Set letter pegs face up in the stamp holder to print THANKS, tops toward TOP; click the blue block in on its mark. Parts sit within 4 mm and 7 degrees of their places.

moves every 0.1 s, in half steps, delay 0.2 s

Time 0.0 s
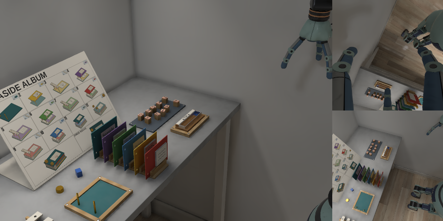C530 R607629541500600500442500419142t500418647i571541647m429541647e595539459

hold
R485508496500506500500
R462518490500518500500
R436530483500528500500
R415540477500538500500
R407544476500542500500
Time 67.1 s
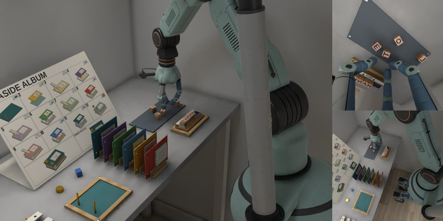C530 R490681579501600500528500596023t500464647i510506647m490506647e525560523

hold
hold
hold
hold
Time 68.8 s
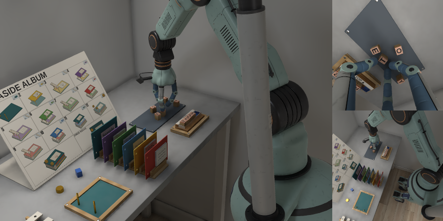C530 R489682580500600499520500598022t500466647i510506647m490506647e524562525

R499514498500500500500
R500516500
R499514503
R500508500
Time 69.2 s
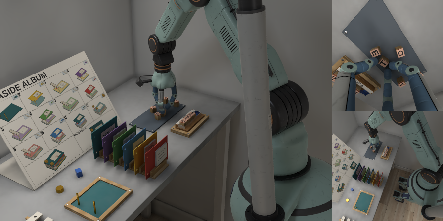C530 R489686579500600500519500598022t500466647i510506647m490506647e523563526

R500504500
hold
R500500500
Rt500504500i498499500m502499500
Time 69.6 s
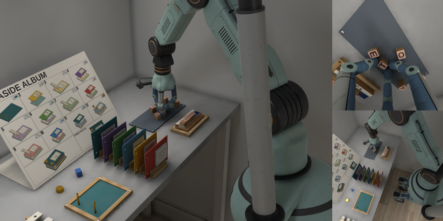C530 R489687580500600500519500598022t500466647i510506647m490506647e522564526

hold
Rt500504500
Rt500503500i498499500m502499499
hold
Rt500502500i498498500
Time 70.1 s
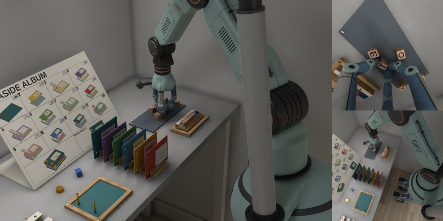C530 R489687580500600500519500598017t500470647i509505647m492505647e522564526

Rt500503500m501499500
Rt500505499i498497500m502498500
Ri498497499
Ri498496498m502497499
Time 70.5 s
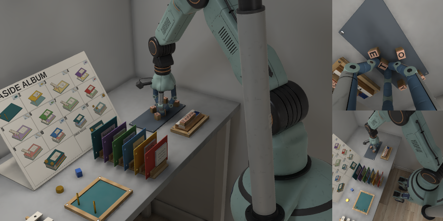C530 R489687580500600500519500598015t500472647i508505647m492505647e522564526

Ri499496499
Rt500503499m502496498
Rt500502499i500497499
R500498500
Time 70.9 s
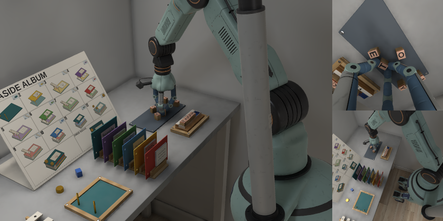C530 R489687580500600500519500598014t500472647i508504648m493504647e522564526

R500486500
R500472500
R500462500
R502458499500504500500
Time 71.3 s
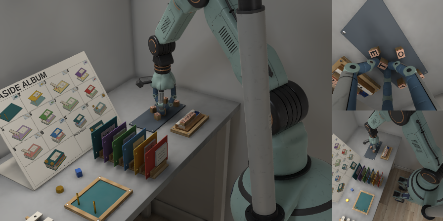C530 R489684580500600500519500598015t500470647i508503647m493503647e523562525

R514464495500524500500
R529472490500550500500
R544482482500574500500
R553490478500590500500
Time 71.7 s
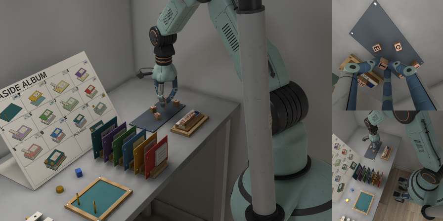C530 R493676578500600500544500590015t500470647i508503647m493503647e527557521

R555496477499596498500
R555498477499600498500
R556500476500600500500
R556502476502600499500
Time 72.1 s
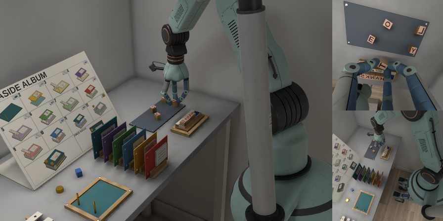C530 R504675574500600500589500546015t500470647i508503647m493503647e532552517

R556508479501598497500
R554512480499596498500
R544510482500578500500
R531506486500556500500
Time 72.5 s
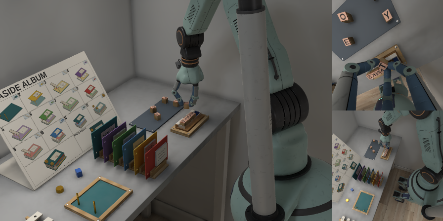C530 R517677568500600500595500467015t500470647i508503647m493503647e537549514

R516502492499530498500
hold
hold
R498510501504504499500
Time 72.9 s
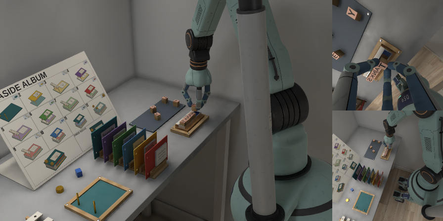C530 R520677567500600499586499450015t500470647i508503647m493503647e538548513

R499518498506508498500
R499520498
R499516498
R500514500
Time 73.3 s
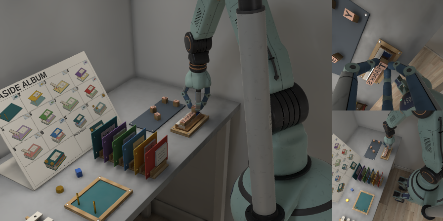C530 R520680567501600502585500447015t500470647i508503647m493503647e537549514

R499512498
R499510498
R498508497
R499508498
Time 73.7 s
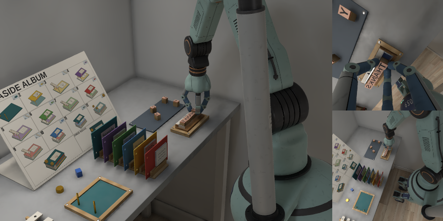C530 R520683566501600502585500447015t500470647i508503647m493503647e536550516

hold
R500502500500502500500
hold
hold
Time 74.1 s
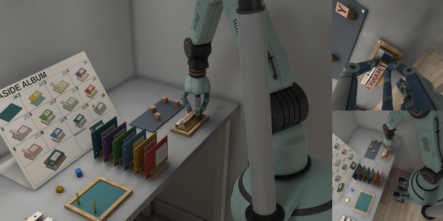C530 R519684566501600502584500446015t500471647i508503647m493503647e536551517

Rt500496500i502501500m498501500
Rt500497499
hold
Rt500497499i502501500m498501500
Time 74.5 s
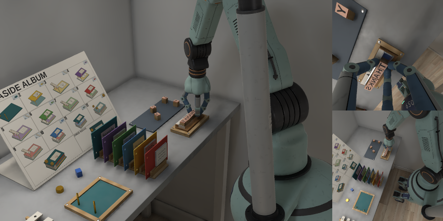C530 R519684566501600502584500446018t500468646i509504647m492504646e536551517

Rt500495500m498501500
Rt500496501i502501501
Ri500500501
hold
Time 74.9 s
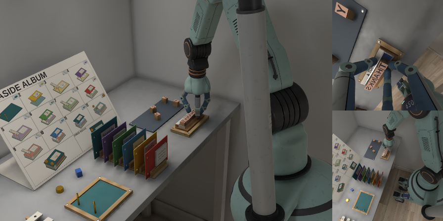C530 R519684566501600502584500446023t500464646i510505647m491505646e536551517

Ri499499500
Ri499499500
hold
hold
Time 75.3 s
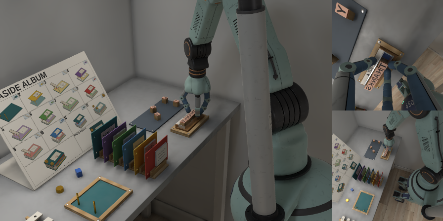C530 R519684566501600502584500446023t500463647i510504647m490505646e536551517

R500484500
R496464498500494500500i500500499
R482450488500472500500i501501500
R463444474500446500500t500501500i501502500
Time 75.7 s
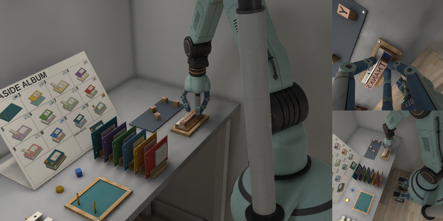C530 R519680566501600502585500447023t500463647i509504647m490505646e537549514

R438438455498420501500i501502500m500501500
R416438441498404501500
R405442434498394501500
R401450429497392499500
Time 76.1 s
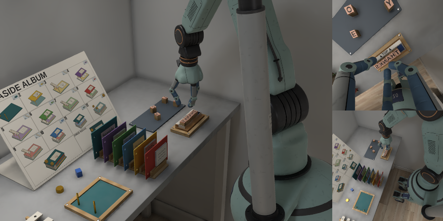C530 R506667557500600502600500500023t500464647i510505647m490506646e538543502

R398458429497392499500
R396466428497394499500
R395472427498394501500
R395480427498394501500
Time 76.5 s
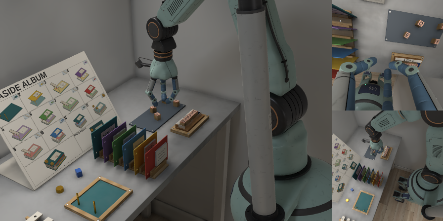C530 R484657542500600502569499572023t500464647i510506647m490506646e536542495

R392490426497394499500
R391498424497392499500
R392506426497394499500
R392514426497394499500
